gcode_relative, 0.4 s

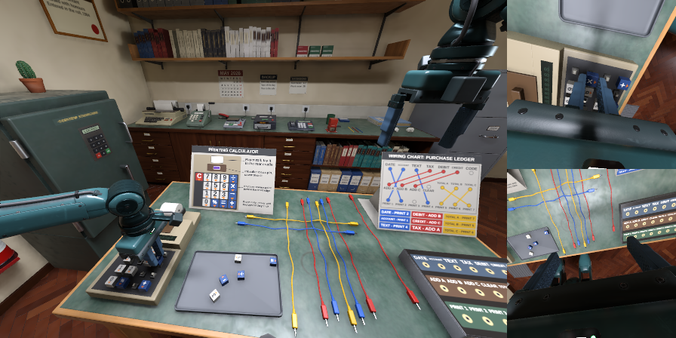R 462 -295 1197, 0 0 -100, 0 -100 0, 110. L 377 292 879, 0 0 -100, -100 4 0, 19. Base. Camera 119 6 1320, 86 6 -51, 7 -100 0

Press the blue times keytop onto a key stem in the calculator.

T2 G91 G1 X0.1 Y-0.3 Z-16.1 A0.0 B0.0 C0.0 S13.0
